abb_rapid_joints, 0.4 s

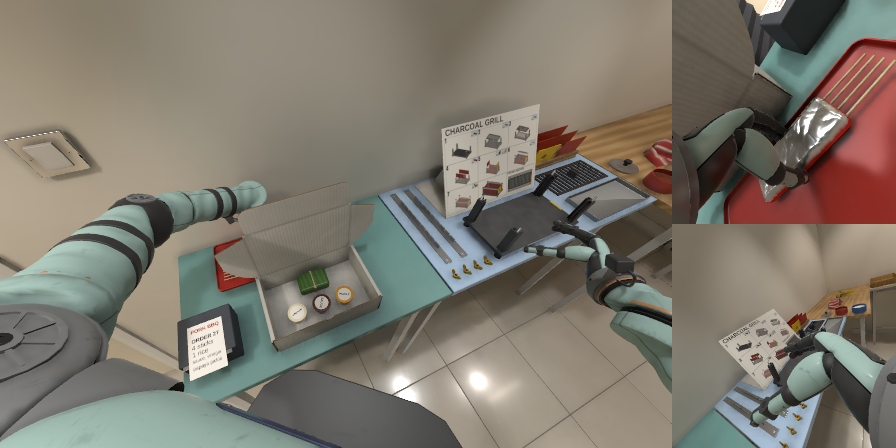R joints 2 54 -10 125 30 -48 124, 476 -276 292, 59 69 -43, 77 -64 2, 81, tips 13 -10 103, 18 89 104, 3 90 105. L joints 52 47 -80 50 142 -89 -117, 434 328 24, 16 -1 -99, 78 61 12, 53, tips 12 -6 104, 18 -72 105, 3 -72 105. Torso joints 412. Base. Head 16 49. Camera 71 21 691, 62 18 -76, 28 -96 0
T_ROB_R: MoveAbsJ [2.2,54.1,-10.5,124.6,30.4,-47.6,124.4], vmax, fine, tool0;
T_ROB_R: g_MoveTo 80.6;
T_ROB_R: Set_thumb [12.7,-10.4,103.3];
T_ROB_R: Set_index [17.8,89.1,104.3];
T_ROB_R: Set_middle [3.4,89.7,105.3];
T_ROB_L: MoveAbsJ [52.5,46.6,-80.0,50.0,142.2,-89.2,-116.7], vmax, fine, tool0;
T_ROB_L: g_MoveTo 53.1;
T_ROB_L: Set_thumb [12.4,-6.1,104.4];
T_ROB_L: Set_index [17.7,-72.1,105.4];
T_ROB_L: Set_middle [3.4,-71.7,105.3];
Set_torso [411.8];
Set_base [0.0,0.0,0.0];
Set_head [16.1,48.9];

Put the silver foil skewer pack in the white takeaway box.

T_ROB_R: Set_thumb [12.6,-10.3,103.3];
T_ROB_R: Set_index [17.8,89.0,104.3];
T_ROB_R: Set_middle [3.4,89.6,105.3];
T_ROB_L: MoveAbsJ [52.8,47.8,-79.9,51.9,142.2,-89.2,-115.7], vmax, fine, tool0;
T_ROB_L: g_MoveTo 36.3;
T_ROB_L: Set_thumb [12.7,-17.4,104.3];
T_ROB_L: Set_index [17.7,-66.8,105.4];
T_ROB_L: Set_middle [3.4,-68.3,105.3];
